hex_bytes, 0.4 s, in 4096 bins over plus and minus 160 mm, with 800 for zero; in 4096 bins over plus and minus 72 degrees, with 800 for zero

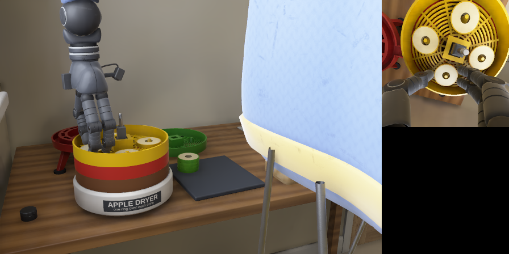R -215 259 762, 1 100 0, 56 -1 -83, 54, tips 0 -38 177, 15 37 178, -15 39 178. Base. Camera 400, 0 28 96, 100 0 0

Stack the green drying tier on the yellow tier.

80D7606448017FB80BA4E800800800800800800800800800800800800
